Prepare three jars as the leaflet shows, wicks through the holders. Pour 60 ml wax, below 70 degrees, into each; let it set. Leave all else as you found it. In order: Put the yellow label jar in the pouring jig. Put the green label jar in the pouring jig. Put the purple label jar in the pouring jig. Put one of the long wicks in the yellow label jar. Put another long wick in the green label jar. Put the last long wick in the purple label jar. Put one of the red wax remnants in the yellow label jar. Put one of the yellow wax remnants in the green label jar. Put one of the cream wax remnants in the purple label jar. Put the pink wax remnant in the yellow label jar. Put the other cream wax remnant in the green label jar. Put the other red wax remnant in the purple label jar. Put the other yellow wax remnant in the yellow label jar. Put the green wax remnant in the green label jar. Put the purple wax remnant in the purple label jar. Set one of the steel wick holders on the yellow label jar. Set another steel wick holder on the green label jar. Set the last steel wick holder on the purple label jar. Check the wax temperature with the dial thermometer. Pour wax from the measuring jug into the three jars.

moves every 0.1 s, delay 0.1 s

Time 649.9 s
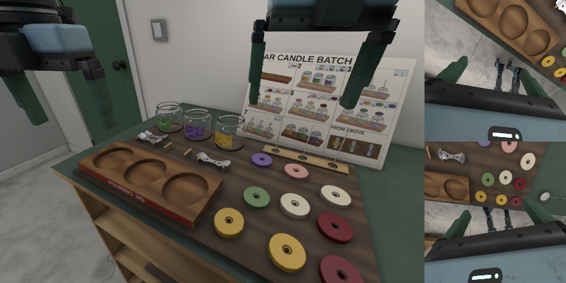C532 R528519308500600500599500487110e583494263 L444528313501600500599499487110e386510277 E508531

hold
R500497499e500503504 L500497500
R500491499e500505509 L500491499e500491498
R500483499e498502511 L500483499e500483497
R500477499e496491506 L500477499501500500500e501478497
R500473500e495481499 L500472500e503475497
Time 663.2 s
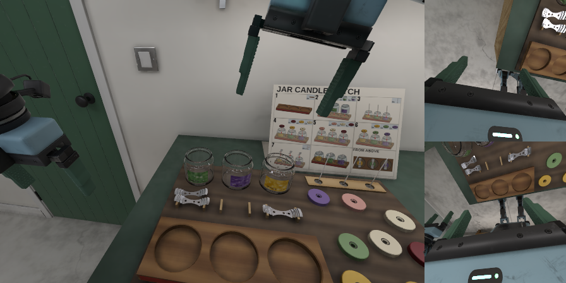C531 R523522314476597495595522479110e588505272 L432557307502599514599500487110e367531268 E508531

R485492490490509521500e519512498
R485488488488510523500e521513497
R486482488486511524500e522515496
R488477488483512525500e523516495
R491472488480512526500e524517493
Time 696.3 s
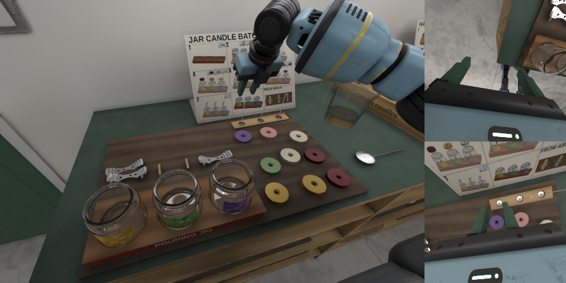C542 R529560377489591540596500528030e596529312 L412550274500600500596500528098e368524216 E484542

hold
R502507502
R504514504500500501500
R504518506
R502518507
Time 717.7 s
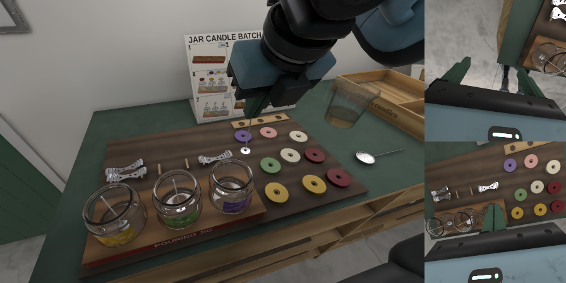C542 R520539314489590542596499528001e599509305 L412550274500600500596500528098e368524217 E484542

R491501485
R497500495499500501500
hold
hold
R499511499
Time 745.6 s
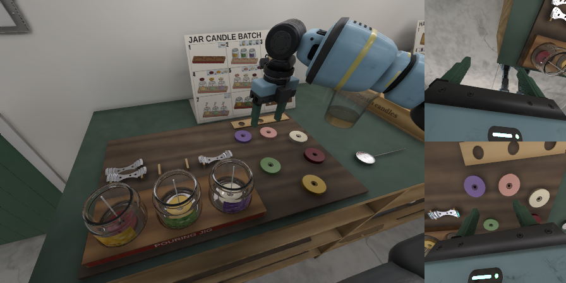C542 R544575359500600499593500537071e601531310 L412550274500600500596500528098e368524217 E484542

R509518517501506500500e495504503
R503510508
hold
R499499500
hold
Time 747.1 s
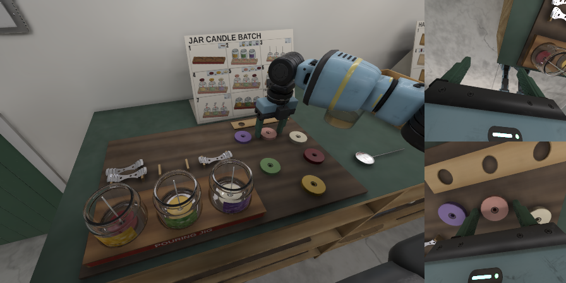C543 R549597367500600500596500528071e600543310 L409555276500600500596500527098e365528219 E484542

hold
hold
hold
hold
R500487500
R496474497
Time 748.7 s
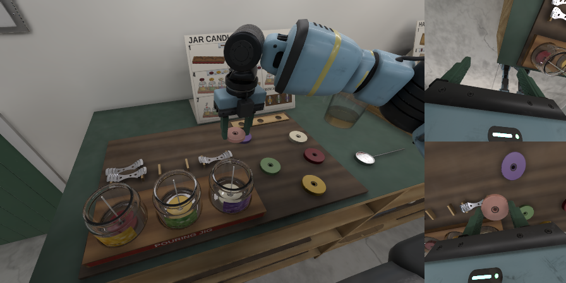C543 R515578342501600500596499528052e585533314 L409555276500600500596500527098e365528219 E484542

R458488470e468489503 Le500500500
R458488470e466489502
R458488470e465489500
R458489470499500501500e462491499
R458489470e461492497
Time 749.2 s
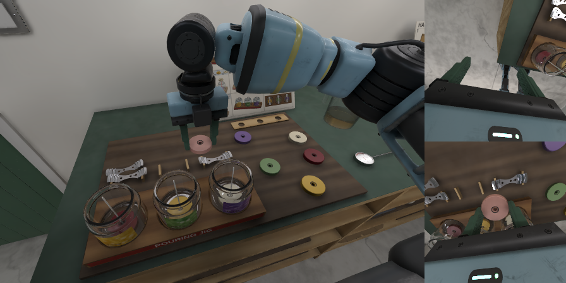C543 R492572326501600500596499528052e567528316 L409556276500600500596500527098e365529219 E484542

R458487469e460489494
R458489470
R458488470
R459488470
R461489471
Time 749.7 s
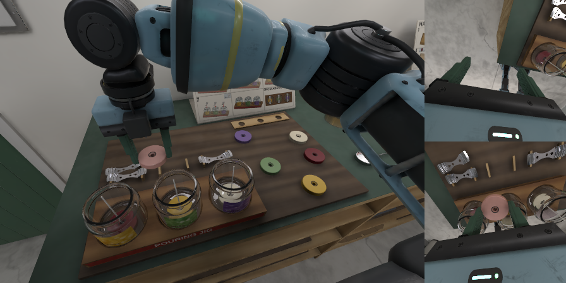C542 R472560309500600500596500528052e548518311 L412550274500600500596500528098e368524217 E484542

R467490476
R475493483e477492487
R487496491
hold
hold
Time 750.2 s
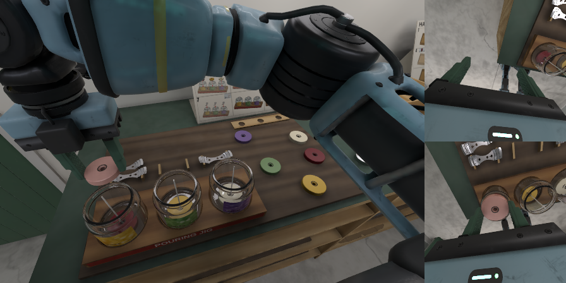C542 R457556298500600500596500528052e532514304 L412550274500600500596500528098e368524217 E484542

hold
R501502491
R503503482
R504503479
R504503481
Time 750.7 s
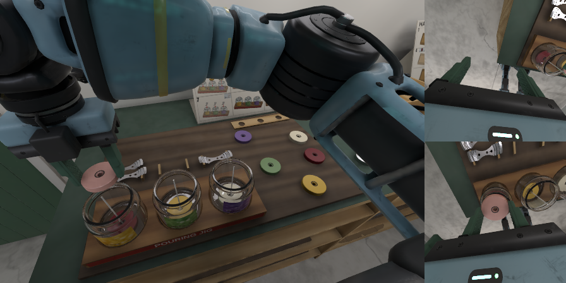C542 R458557294500600500596500528052e533515305 L412550274500600500596500528098e368524217 E484542

R502506488
R501508496
R500510500
R500512501
R500516500
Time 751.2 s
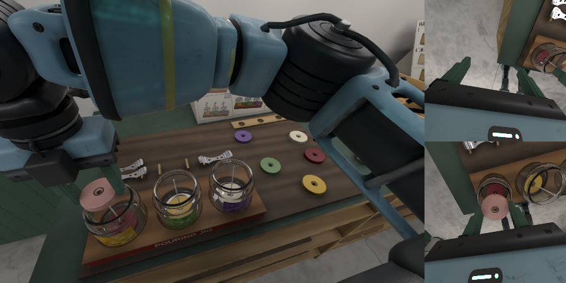C542 R459560289500600500596500528052e533516305 L412550274500600500596500528098e368524217 E484542

R500518500
R500512500
hold
hold
hold
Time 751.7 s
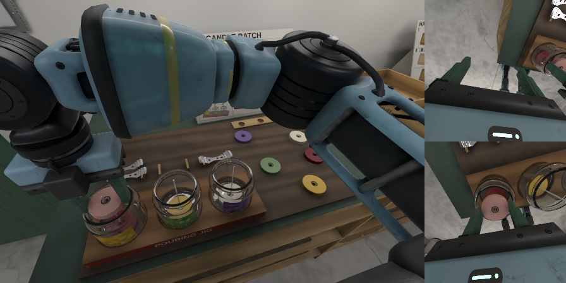C542 R459566289500600500596500528052e533520306 L412550274500600500596500528098e368524217 E484542

R500500500500500500513
hold
hold
hold
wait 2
R501487501
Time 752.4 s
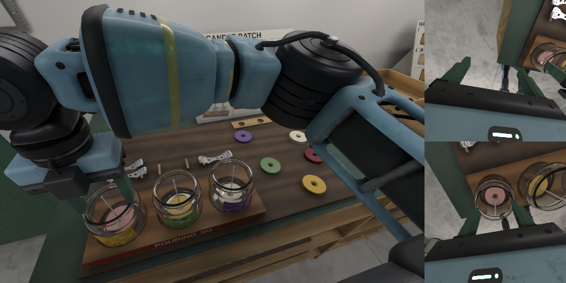C542 R459567289500600500596500528065e533520306 L412550274500600500596500528098e368524217 E484542

R505474503e503483497
R518472511
R532477520
R541484527
R543489529
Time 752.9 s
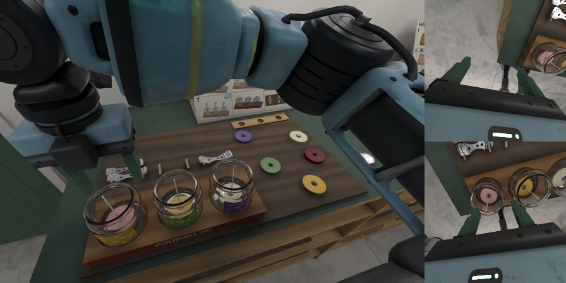C543 R464561295500600500596500527065e538519309 L410555276500600500596500527098e365528219 E484542

R543495529
R544499528500500499503e545503508
R544504528e544505506
R544508529e544508504
R543512529
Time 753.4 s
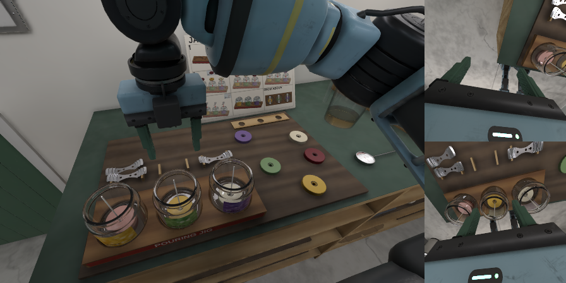C542 R489554309500600500596500528068e564516314 L412550274500600500596500528098e368524217 E484542

R543514528
R543514527
R543514528
R543513528
R543513528e537510491
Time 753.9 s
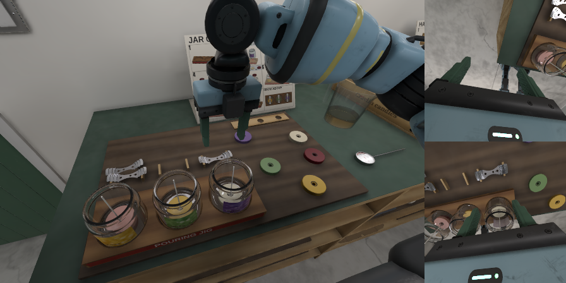C543 R510566325500600500596500528068e584528314 L410555276500600500596500527098e365528219 E484542

R543513528e533507490
R543513528e531507489
R543514527
R543514527501500500503
R543514528
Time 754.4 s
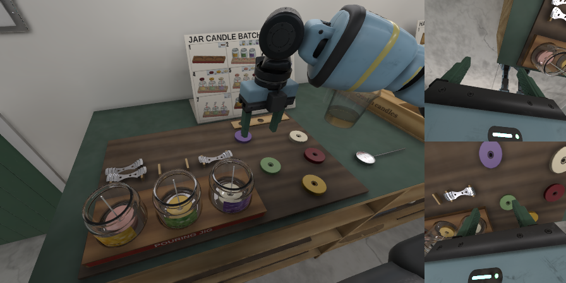C542 R536568339500600500596500528068e604528308 L412550274500600500596500528098e368524217 E484542

R543513528
R543513527
R543513527e515505491
R543514527e511502493
R541514526
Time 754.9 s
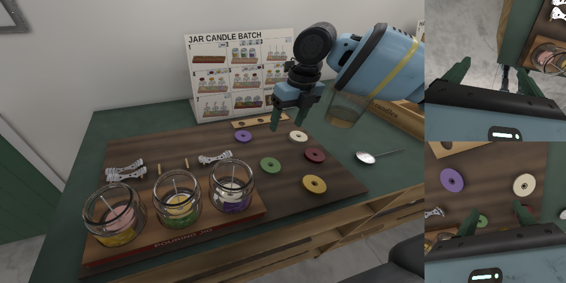C542 R559575354500600500596500529071e614533303 L412550274500600500596500528098e368524217 E484542

R531515520
R519515513
R509509506
hold
hold
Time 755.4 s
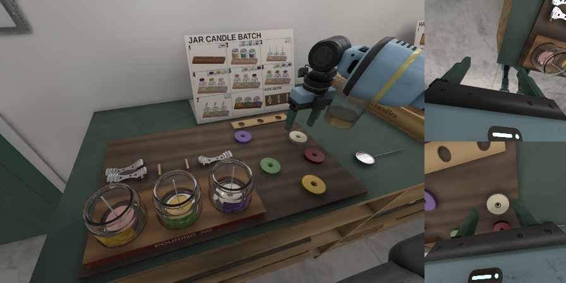C543 R571587363500600500596500528071e615541301 L409555276500600500596500527098e365528219 E484542

hold
hold
hold
R503509496
R506519493
R505523494
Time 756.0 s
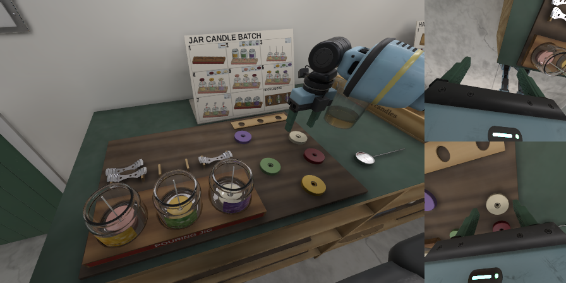C543 R571589363500600500596500528071e615541301 L409555276500600500596500527098e365528219 E484542

R502519498
R500511499
R500504500
hold
R500500500500500499471
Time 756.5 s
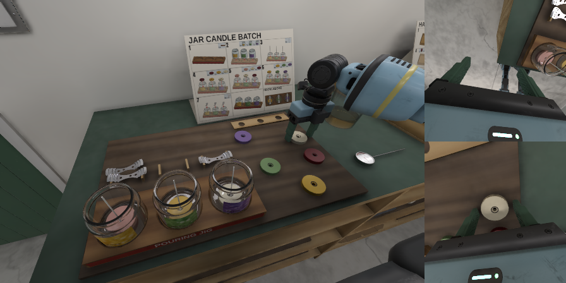C543 R572596361500600500596500528071e617544299 L409555276500600500596500527098e365528219 E484542

hold
hold
hold
hold
hold
R499486499
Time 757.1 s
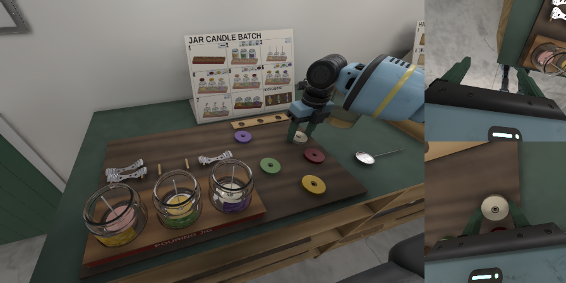C543 R572596361501600500596499528055e617544299 L409555276500600500596500527098e365528219 E484542

R495473497
R482470489e497487502
R467474481
R459478476
R457481475
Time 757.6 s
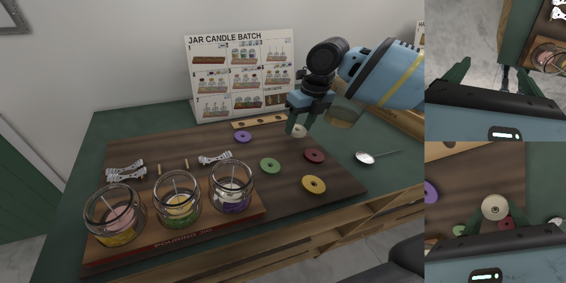C543 R565585357501600501596499528055e615540300 L409555276500600500596500527098e365528219 E484542

R456482474499500501500
R456483474e482489511
R456483474
R455482473
R456482474
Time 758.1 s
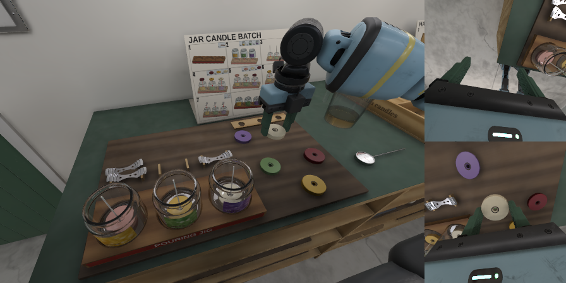C542 R544571342500600500596500528055e609530306 L412550274500600500596500528098e368524217 E484542

R456483474
R456483474e468487511
R456483474e467483509
R456484474
R456485473
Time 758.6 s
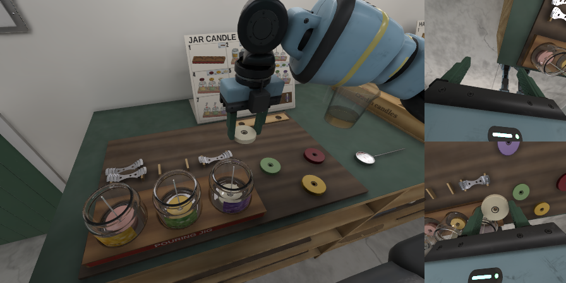C543 R518566329501600500596499528055e590528312 L409555276500600500596500527098e365528219 E484542

R455488473
R454492473
R454497472
R455499473e458492499
R463500478e465493497
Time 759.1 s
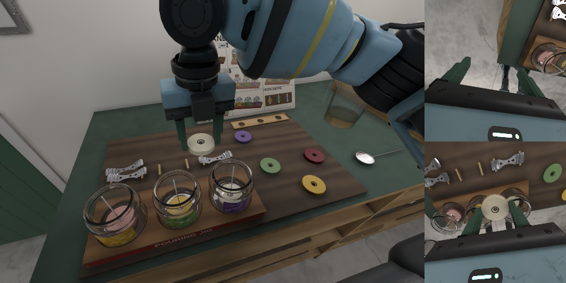C543 R494561314501600500596499527055e568524315 L409555276500600500596500527098e365528219 E484542

R473500484e474496497
R486501491e487498498
hold
hold
hold
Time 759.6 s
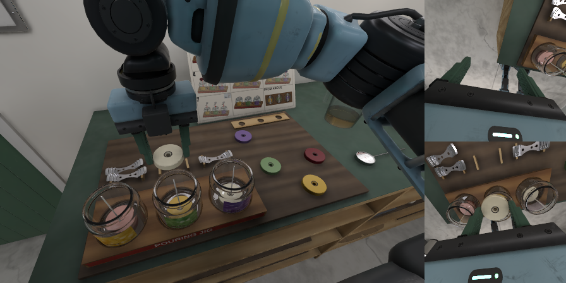C542 R484556306500600500596499528055e559516313 L412550274500600500596500528098e368524217 E484542

R503500491
R506501482
R507502478
R506502481
R504505489
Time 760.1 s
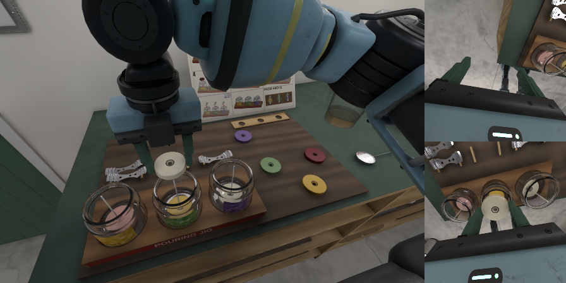C542 R486556300500600501596500528055e560516313 L412550274500600500596500528098e368524217 E484542

R502508496
R500511500
R500513500
R500516500
R500518500
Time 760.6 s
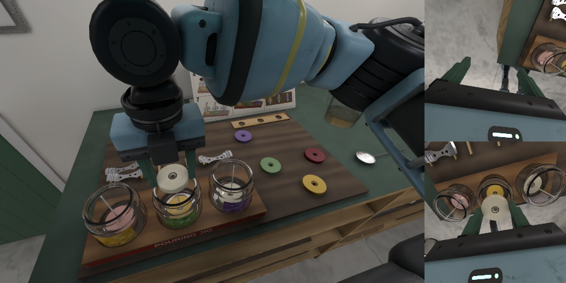C542 R487561297500600500596500528055e561518314 L412550274500600500596500528098e368524217 E484542

R500512500
hold
hold
R500500500500500500510
hold
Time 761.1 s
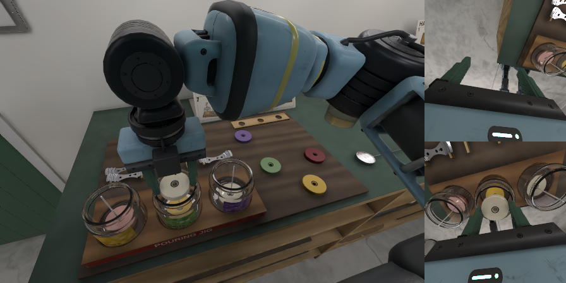C542 R487566297500600500596500528055e561521314 L412550274500600500596500528098e368524217 E484542

hold
hold
hold
hold
R501486501
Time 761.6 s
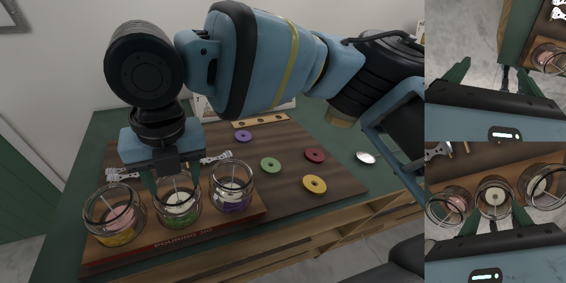C542 R487566297500600500596500528065e561521315 L412550274500600500596500528098e368524217 E484542

R505474503
R519470509e519484497
R533475516
R543482521
R546491523500500500503e547499496
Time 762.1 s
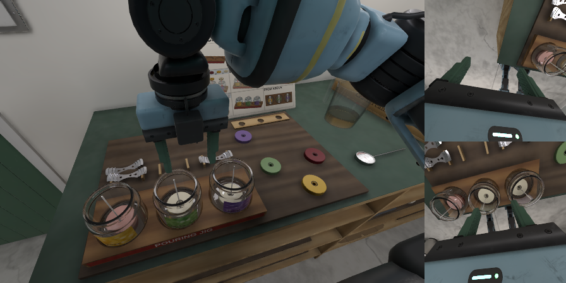C542 R497554302500600500596500528065e569516314 L412550274500600500596500528098e368524217 E484542

R547501523e548503494
R547509523e546510493
R546515523e544513491
R545517523
R545518522
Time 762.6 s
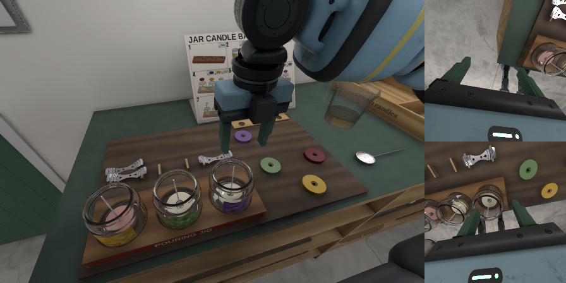C542 R522557314500600500596500528068e594519311 L412550274500600500596500528098e368524217 E484542

R545519522
R545518522
R545518522500500499503
R546518522
R546518522e529510480
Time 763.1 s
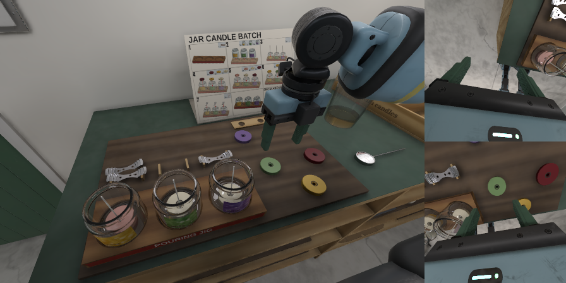C542 R546567326500600500596500528071e614529303 L412550274500600500596500528098e368524217 E484542

R545518522e527507479
R545518522
R544518522
R543518521
R533518516
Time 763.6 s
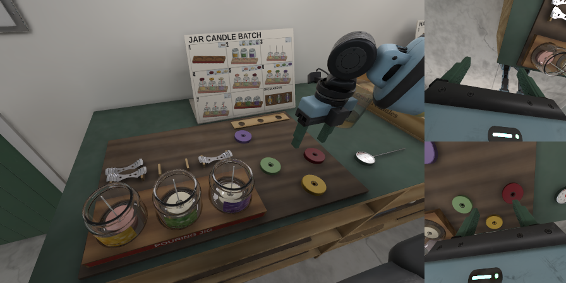C542 R570577338500600500596500528071e628534292 L412550274500600500596500528098e368524217 E484542

R520516509
R509510504
hold
hold
hold
hold
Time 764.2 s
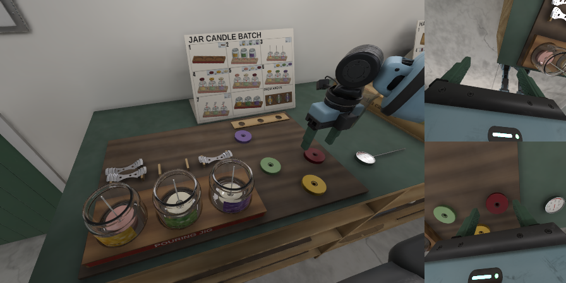C542 R578582342500600500596500528071e631537288 L412550274500600500596500528098e368524217 E484542

R503510497
R505519495
R505522495
R502519498
R500512500
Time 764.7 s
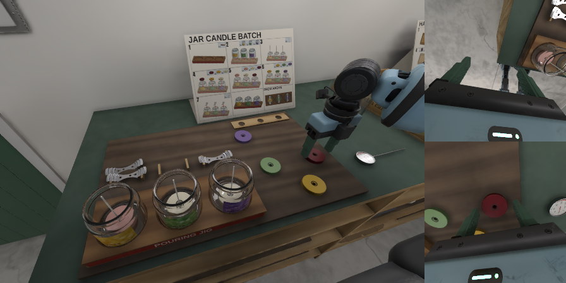C542 R579589340500600500596500528071e633538287 L412550274500600500596500528098e368524217 E484542

R500504500
hold
R500500499500500500471
hold
hold
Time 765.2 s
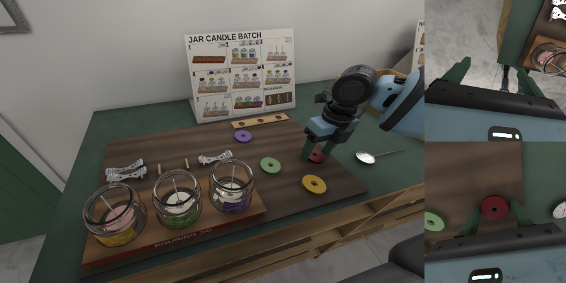C542 R579591340500600500596500528057e633539286 L412550274500600500596500528098e368524217 E484542

hold
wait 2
R499486500
R495473498e498489503
R479468493
R464472486
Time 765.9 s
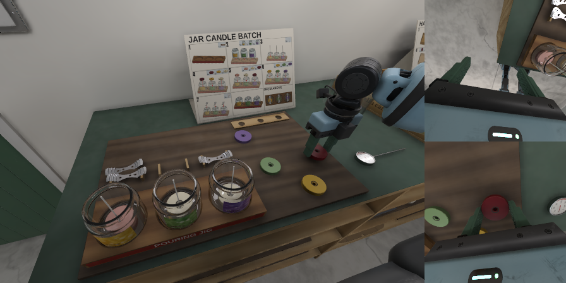C542 R578586340500600500596500528055e633537287 L412550274500600500596500528098e368524217 E484542

R455476483
R452479482
R452481482
R452481482500500501500
R452481482e470487521
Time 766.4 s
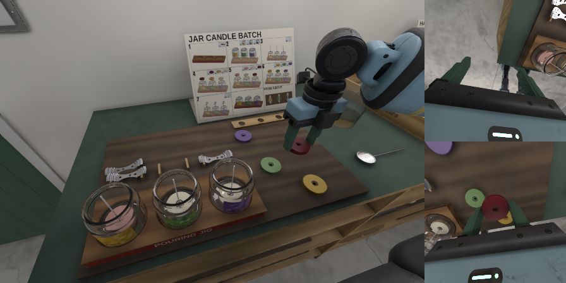C542 R556573331501600500596499528055e622532297 L412550274500600500596500528098e368523217 E484542

R452481482e466484521
R452481482e463484520
R452481481e461484518
R452480481
R454481483
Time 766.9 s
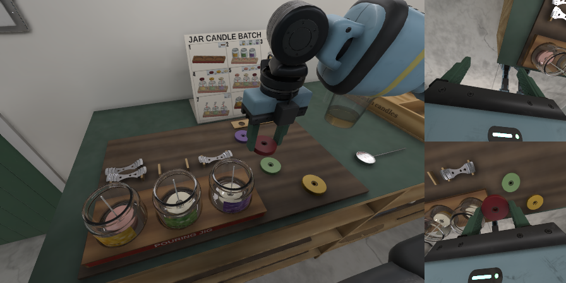C542 R530563321501600500596499528055e603524308 L412550274500600500596500528098e368524217 E484542

R462485486
R471488489
R485494494
hold
hold
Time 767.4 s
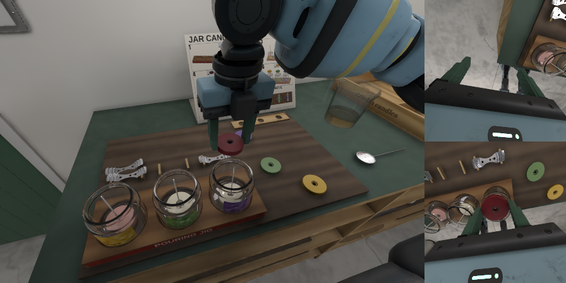C542 R513555314500600500596499528055e587519312 L412550274500600500596500528098e368524217 E484542

hold
R502501490
R504503480
R505503477
R505503480
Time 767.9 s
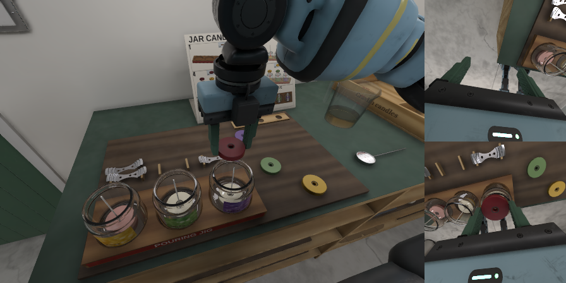C542 R513556310500600501596500528055e588519312 L412550274500600500596500528098e368524217 E484542

R503505488
R500509496
R500511500e502502500
R500512500
R500515500
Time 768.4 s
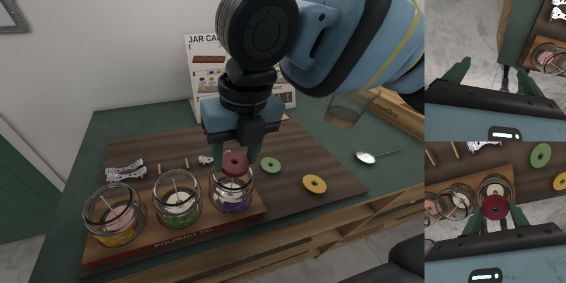C542 R515560305500600500596500528055e589520312 L412550274500600500596500528098e368524217 E484542

R500519500
R500512500
R500504500
hold
R500500500
R500500500500500500510
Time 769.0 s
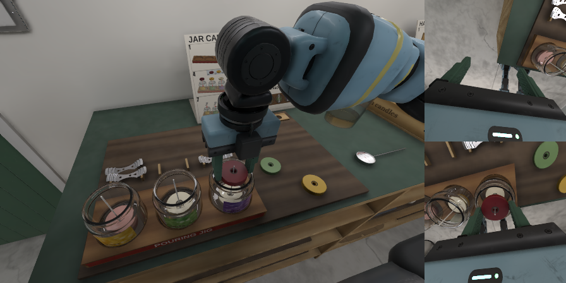C542 R515566305500600500596500528055e590523312 L412550274500600500596500528098e368524217 E484542

hold
hold
hold
hold
hold
R501486500
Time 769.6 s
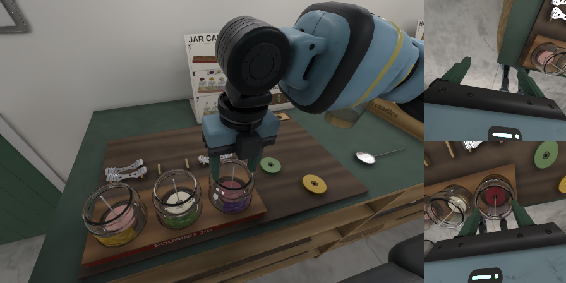C542 R515566305500600500596500528065e590523312 L412550274500600500596500528098e368524217 E484542

R505472501
R519467504
R535473508499501500503
R545492510
R548513511500500500500e546514482
